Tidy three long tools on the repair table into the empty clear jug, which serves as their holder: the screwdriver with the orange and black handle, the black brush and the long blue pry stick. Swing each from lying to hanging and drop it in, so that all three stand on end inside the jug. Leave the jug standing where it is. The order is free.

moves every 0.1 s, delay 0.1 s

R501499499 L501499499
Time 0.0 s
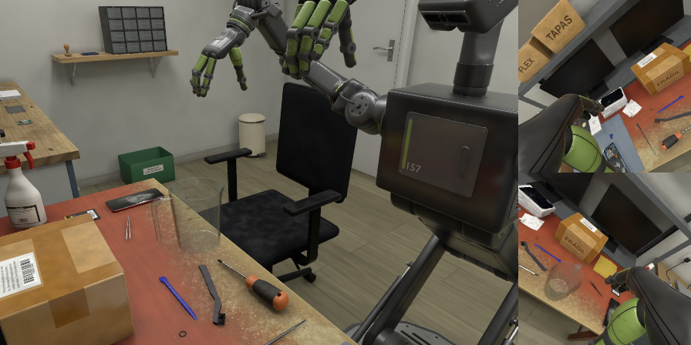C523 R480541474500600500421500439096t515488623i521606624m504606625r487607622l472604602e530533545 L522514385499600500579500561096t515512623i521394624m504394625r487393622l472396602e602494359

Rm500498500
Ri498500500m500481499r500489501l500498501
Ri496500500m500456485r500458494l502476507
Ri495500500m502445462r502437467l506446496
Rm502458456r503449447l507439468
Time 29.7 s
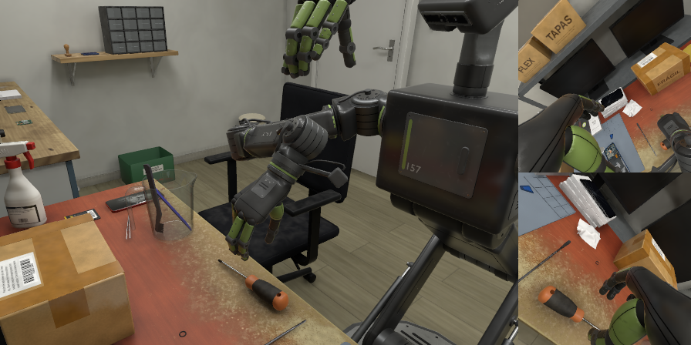C523 R500601398489598513425501433052t514513624i523580625m506580625r490541566l479539560e493574476 L522514384499600500579500561096t515512623i521394624m504394625r487393622l472396602e601494359

R515526484
R511528490
R506527495
R503523498
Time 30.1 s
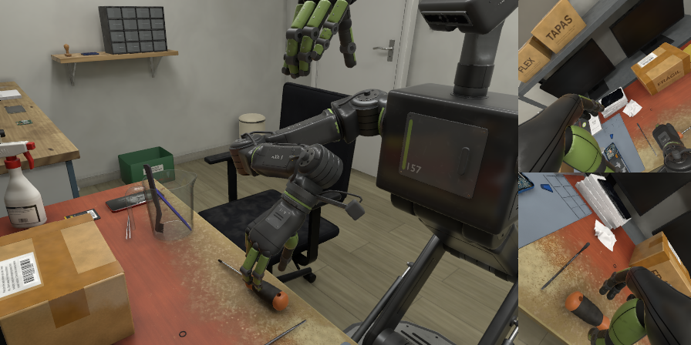C523 R506613392488598513427500432052t514513624i523580625m506580625r490541566l479539560e495581470 L522514384499600500579500561096t515512623i521394624m504394625r487393622l472396602e601494359

R502517499
R502512500
R501506500
hold
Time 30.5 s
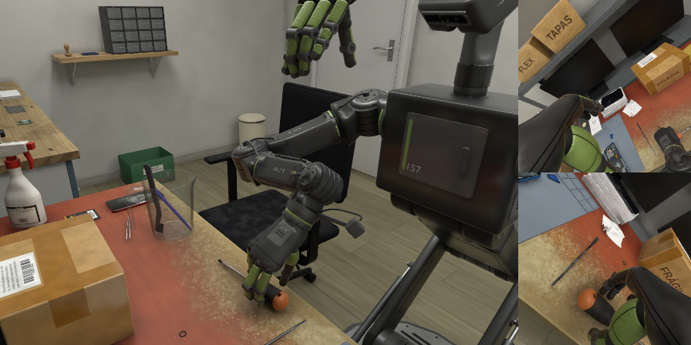C523 R507620392488598513427500432052t514513624i523580625m506580625r490541566l479539560e497585470 L522514384499600500579500561096t515512623i521394624m504394625r487393622l472396602e602494359

hold
Rt501506500i500495500m500495500
hold
Ri500495500
Rt500504500i500495500m500495500
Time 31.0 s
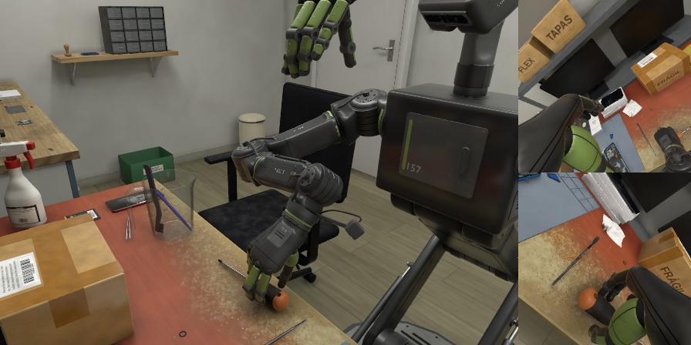C523 R506620392488598513427500432043t515518624i523576625m506576625r490541566l479539560e497585471 L522514384499600500579500561096t515512623i521394624m504394625r487393622l472396602e602494359

Rt500504500i500495500
Ri500495500m500496500
Rt500504500i500495500m500495500
Rt500504500i500495500
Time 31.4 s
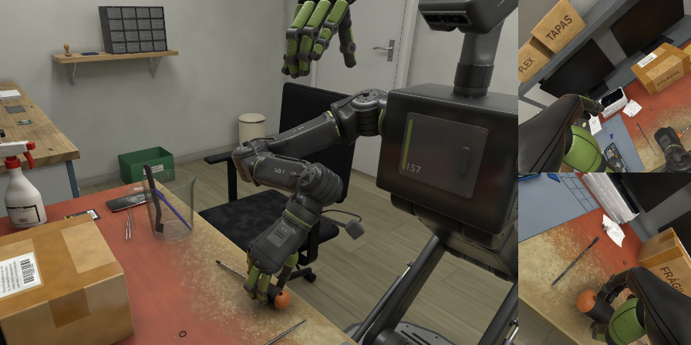C523 R506620392488598513427500432034t515522624i523570625m506571625r490541566l479539560e497585471 L522514384499600500579500561096t515512623i521394624m504394625r487393622l472396602e601494359

Rt500504500i500495500m500495500
Rt500499500i500497500m500501500
Rt501515496i499493498m500493497r500500499l500500499
Rt503532489i498486495m500486494r500500497l500500497
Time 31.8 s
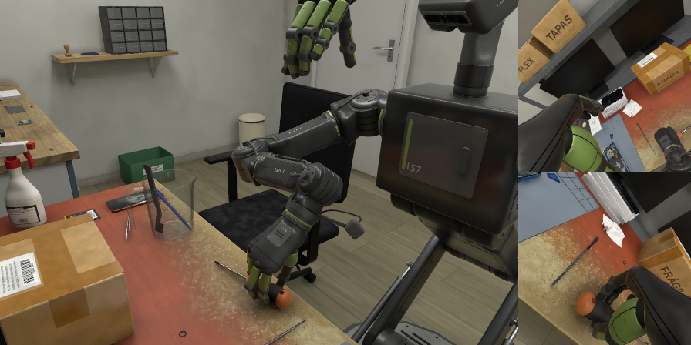C523 R506620392488598513427500432031t515522625i524566626m506569625r490541566l479539560e497585470 L522514384499600500579500561096t515512623i521394624m504394625r487393622l472396602e601494359

R501498500t505543481i497480492m499480491
R501491500t505541482m499481492r500500497l501500497e497493499
R501482500i498478492m499480492r500500497l501501498
R500471501499500500500i498478492l501501498
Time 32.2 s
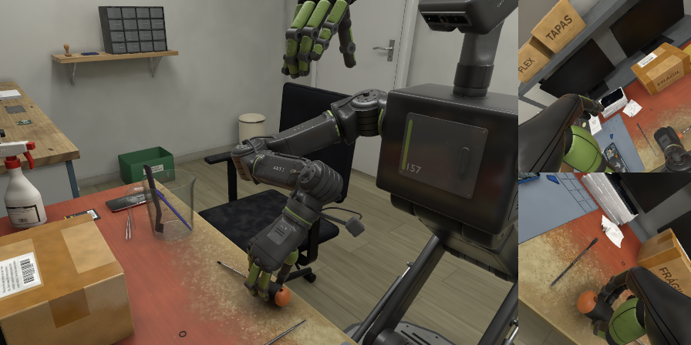C523 R506618392488598513427500432026t516526624i523566625m505567624r490541562l479539556e496584470 L522514384499600500579500561096t515512623i521394624m504394625r487393622l472396602e601495359

R499462502497501499500r500500497l500500498
R495455505493503497500l500500498
R493451508488505496500r500501497l500500498
R491451511485506495500e494486523
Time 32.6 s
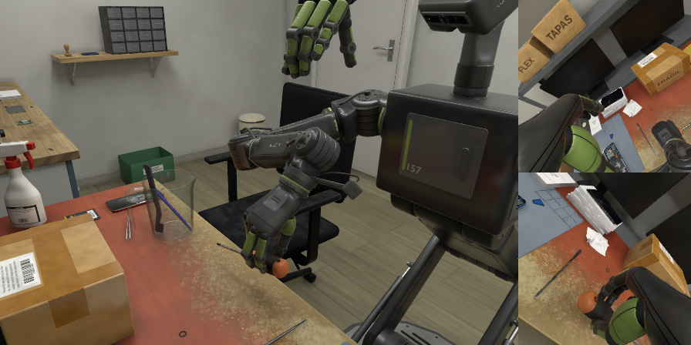C523 R505601393491599505425497434026t516526624i523566625m505567625r490540559l479540554e494578471 L522514384499600500579500561096t515512623i521394624m504394625r487393622l472396602e602495359

R489454513484507495500r500501498l500501498e496486524
R486455514484507495500e497489527
R485457515484507494500t503540482r500501498e499491527
R483458518484507494500
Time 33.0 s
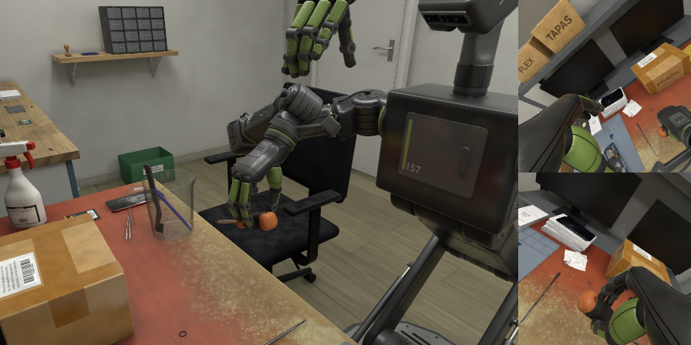C523 R500581398499598481418489444026t516526624i523566625m505567625r490542557l478541552e492573482 L522514384499600500579500561096t515512623i521394624m504394625r487393622l472396602e602494359

R482460520484507495500
R480463522484507495500
R478465524484507495500
R475468525484507495500
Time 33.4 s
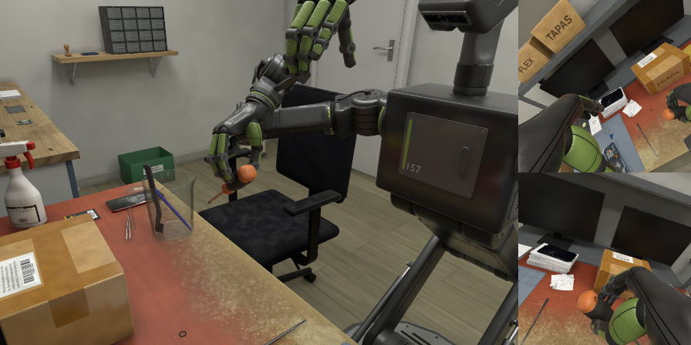C523 R491564406504590458411484457026t516526624i523566625m505567625r490542556l478541551e493570495 L522514384499600500579500561096t515512623i521394624m504394625r487393622l472396602e602494359

R474471527484506495500
R473474528484506495500
R471477529484507495500
R470480530484507495500e520497541
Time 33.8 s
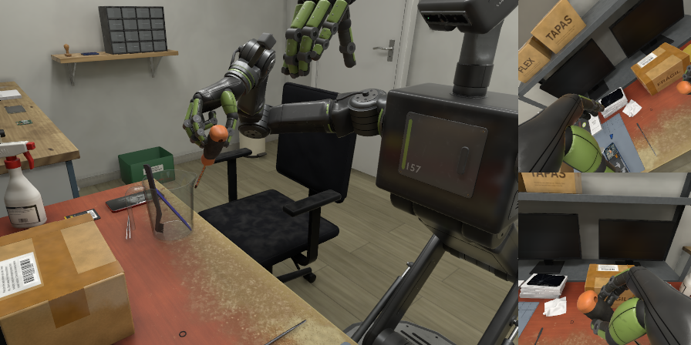C523 R479552417507577436406483470026t516526624i523566625m505567625r490542556l478541551e498570511 L522514385499600500579500561096t515512623i521394624m504394625r487393622l472396602e602494359

R470484531484507495500
R469487533484507495500
R469491532484507495500
R468494532485507496500e531474537
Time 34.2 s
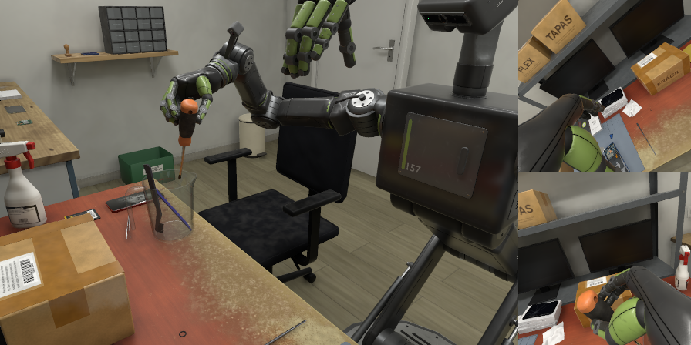C523 R464545430505558419402486484026t516526624i523566625m505567625r490542556l478541551e507568528 L522514385499600500579500561096t515512623i521394624m504394625r487393622l472396602e602495359

R469496530487505496500e534452536
R473496526491503498500t502540482r499501500l500501499e526452524
R477497522495503499500
R485499514
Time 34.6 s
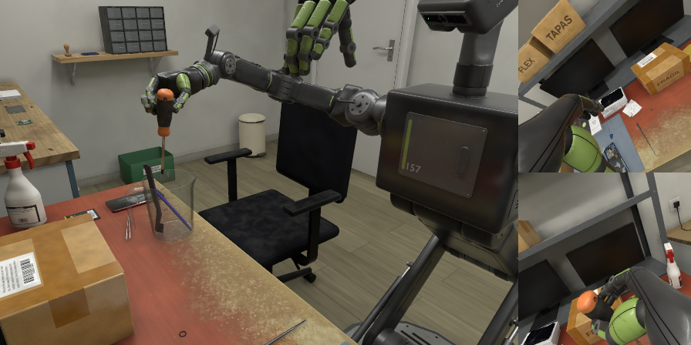C523 R451543443502543410401490492026t515526624i523566625m505567625r490543556l478542551e520552542 L522514385499600500579500561096t515512623i521394624m504394625r487393622l472396602e602495359

R495500505
R500499500
hold
R502500499
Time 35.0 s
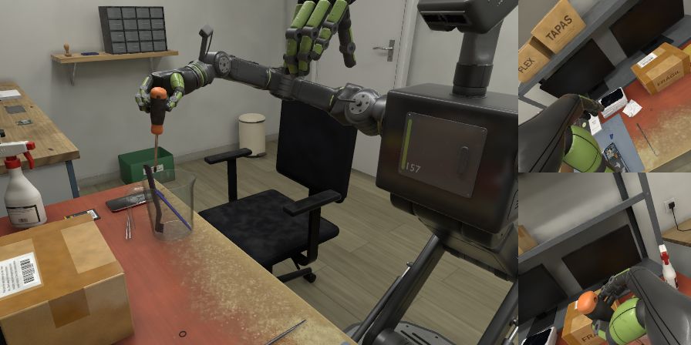C523 R448544445502542409401490494026t514526624i523566625m505567625r490543556l478542550e521550543 L522514384499600500579500561096t515512623i521394624m504394625r487393622l472396602e602494359

R505509500
R508520502
R508531503
R506538502500500501500
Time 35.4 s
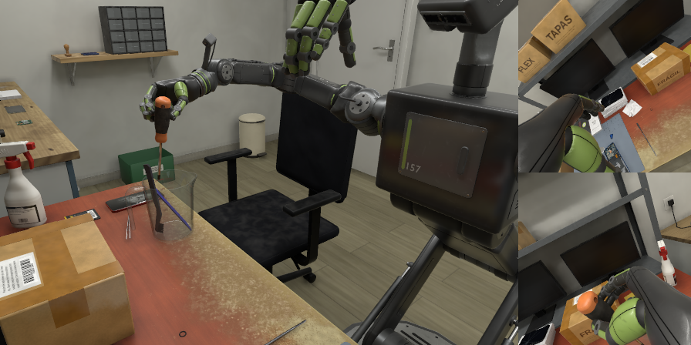C523 R450550446501542409401490494026t514526624i523566625m505567625r490543556l478542550e525545545 L522514384499600500579500561096t515512623i521394624m504394625r487393622l472396602e602494359

R504542501
R503542500
R502539499
R501533499
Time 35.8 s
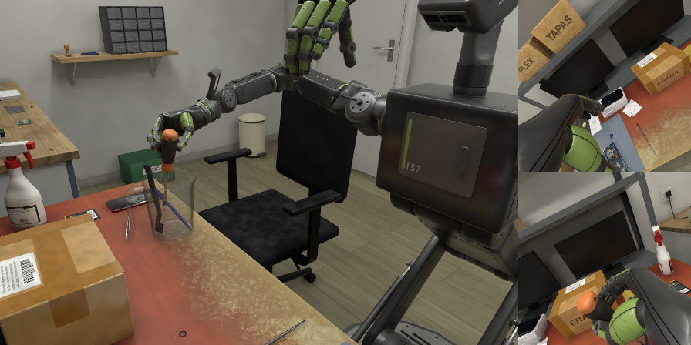C523 R451569447501542409401490494026t514526624i523566625m505567625r490543556l478542550e527544546 L522514385499600500579500561096t515512623i521394624m504394625r487393622l472396602e602494359

R501525499
R502517499
R502509499
hold
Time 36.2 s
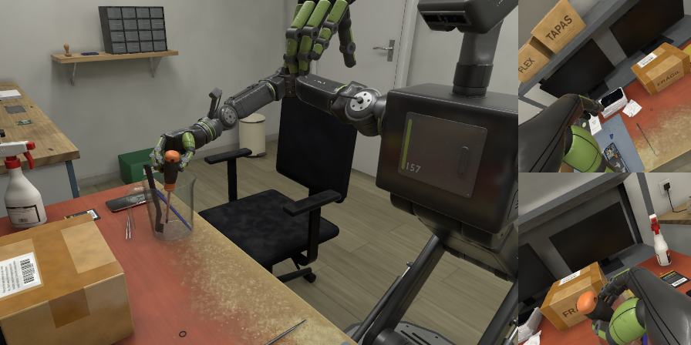C523 R451579447501542409401490494026t514526624i523566625m505567625r490543556l478542550e525548546 L522514385499600500579500561096t515512623i521394624m504394625r487393622l472396602e602494359

hold
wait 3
R501499498
R501499497
hold
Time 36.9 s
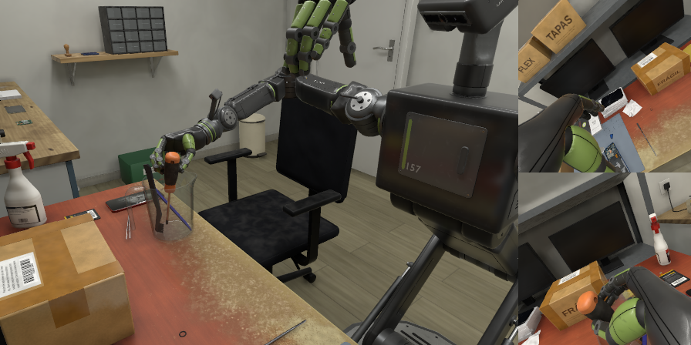C523 R451580447501542409401490494026t514526624i523566625m505567625r490543556l478542550e525548546 L522514385499600500579500561096t515512623i521394624m504394625r487393622l472396602e602494359

hold
hold
Rt502524492i499488496m501489496
Rt500502500i500499500m500499500
Rt500498500i500502500m500502500
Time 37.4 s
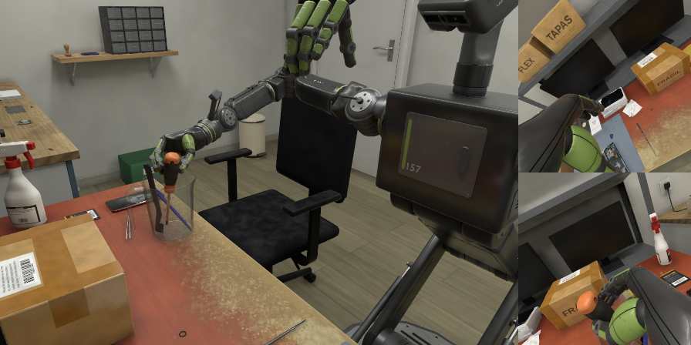C523 R451580446501542409401490494026t514526624i523566625m505567625r490543556l478542550e525548546 L522514385499600500579500561096t515512623i521394624m504394625r487393622l472396602e602494359

Rt500497500i500504500m499504500
Rt500492500i500509500m500509500r500499502l500499501
Rt501490500i500511500m500510500r500497503l500499503
Rt501494500i500507500m501505500r501497504l501498506
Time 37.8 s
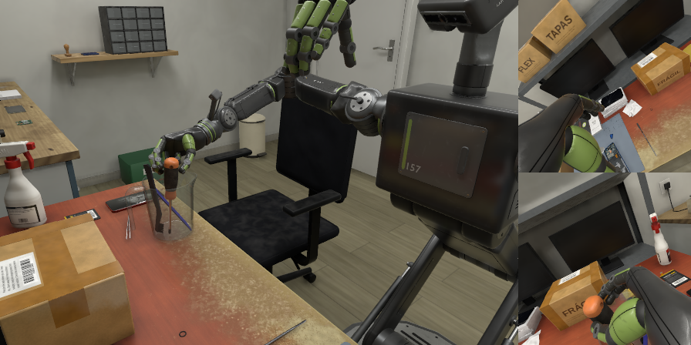C523 R451580446501542409401490494035t514521624i523570625m505572625r490543556l478542551e525548546 L522514385499600500579500561096t515512623i521394624m504394625r487393622l472396602e602494359

Rr500499506l501499504
Rt500501500r500500505
Rr500499503l500500502
Rt500501500r500500502
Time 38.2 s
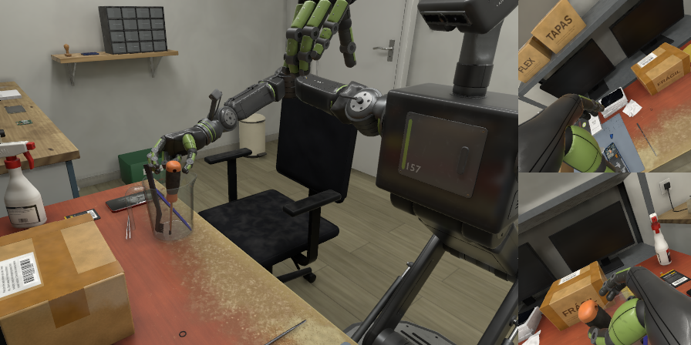C523 R451580446501542409401490494048t515515624i523578625m506577625r490540563l478540556e525548546 L522514385499600500579500561096t515512623i521394624m504394625r487393622l472396602e602494359

Rr500500502
Rl500500502
hold
Rr500500501
R501495501l501499501
R501488505
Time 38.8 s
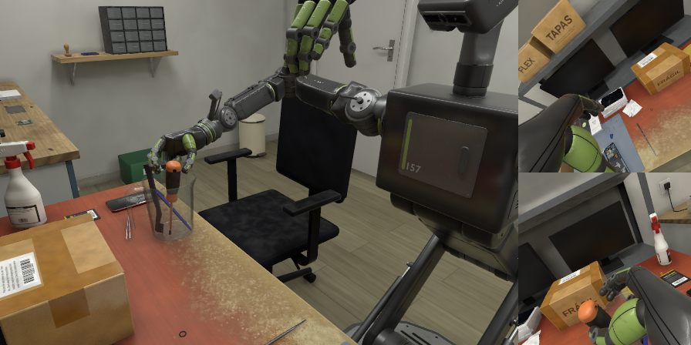C523 R451580446501542409401490494047t515516624i523578625m506577625r490540566l478540559e525548546 L522514385499600500579500561096t515512623i521394624m504394625r487393622l472396602e602494359

R501481510
R502477515
R501474520
R501472526
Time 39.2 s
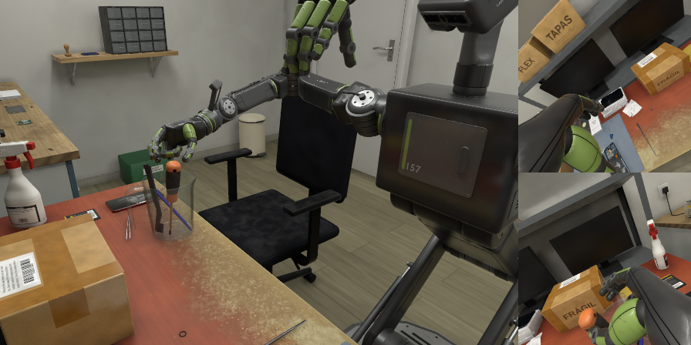C523 R451573451501542409401490494047t515516624i523578625m506577625r490540566l479539559e529548548 L522514385499600500579500561096t515512623i521394624m504394625r487393622l472396602e602494359

R501472531
R501476532
R501482530
R500486526
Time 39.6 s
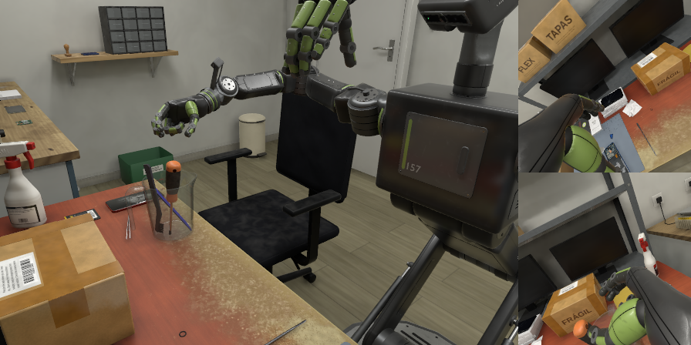C523 R451562464501542409401489494047t515516624i523578625m506577625r490540566l479539559e537548552 L522514385499600500579500561096t515512623i521394624m504394625r487393622l472396602e602494359

R500490519
hold
hold
R501499498
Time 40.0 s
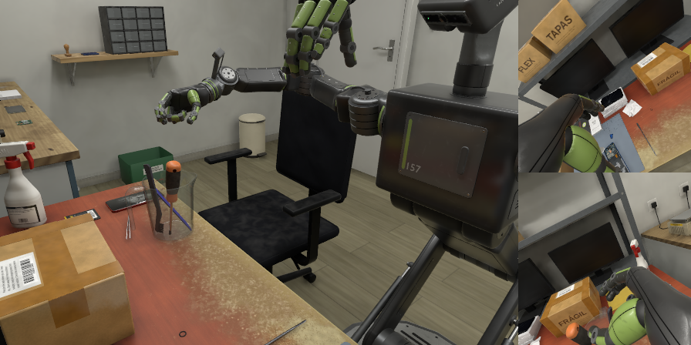C523 R451558473501542409401489494047t515516624i523578625m506577625r490540566l479539559e541549554 L522514385499600500579500561096t515512623i521394624m504394625r487393622l472396602e602494359

hold
hold
hold
hold
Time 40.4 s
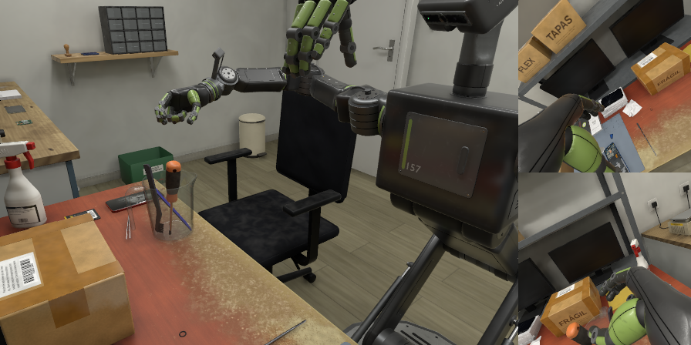C523 R451558473501542409401489494047t515516624i523578625m506577625r490540566l479539559e541549554 L522514385499600500579500561096t515512623i521394624m504394625r487393622l472396602e602494359

hold
hold
hold
hold
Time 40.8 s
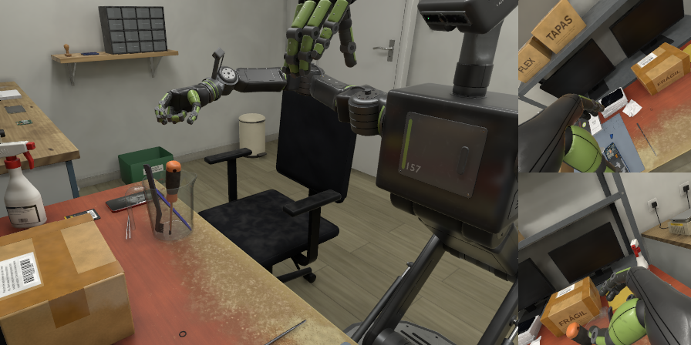C523 R451558473501542409401489494047t515516624i523578625m506577625r490540566l479539559e541549554 L522514385499600500579500561096t515512623i521394624m504394625r487393622l472396602e602494359

done
